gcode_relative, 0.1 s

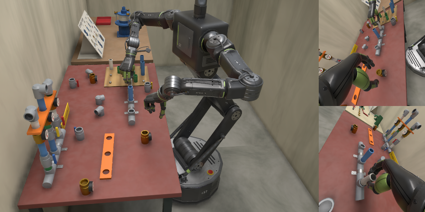R 360 -152 896, 0 6 -100, 70 71 4, 18, tips 15 32 123, 24 65 125, 6 65 124, -10 43 56, -22 42 51. L 396 300 972, 0 0 -100, -30 95 0, 42, tips 15 -18 124, 24 -76 125, 6 -76 125, -10 -40 66, -21 -39 60. Base. Camera 820 1205 1702, -36 -74 -57, -91 42 2

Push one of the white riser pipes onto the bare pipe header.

T1 G91 G1 X-0.2 Y0.2 Z-2.1 A0.0 B0.1 C0.0 S2.9
T2 G91 G1 X0.0 Y0.0 Z0.0 A0.0 B0.0 C0.0 S42.1
